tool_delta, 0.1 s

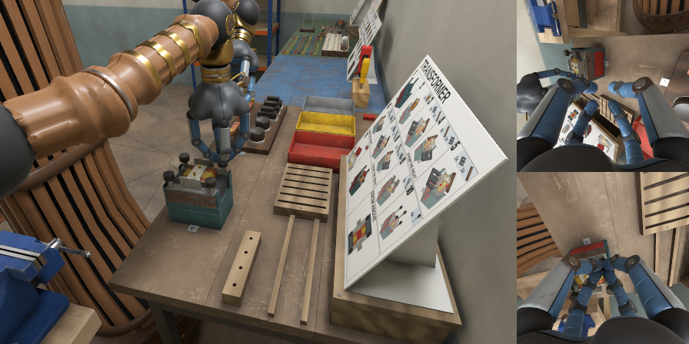R -86 383 612, 0 100 -1, 27 -1 -96, 8, tips 0 -13 176, 14 -1 177, -1 14 177, -15 0 177. L -86 337 818, -17 71 -68, -56 50 66, 35, tips 0 28 179, 27 0 179, 0 -28 179, -28 0 178. Base. Camera 542, 0 58 82, 100 0 0

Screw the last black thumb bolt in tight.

R500499498501501453514t500493503i506500503m501506503r494500502 L500501500500500500501t500500500i501500500m500500500r500500500 B500500500
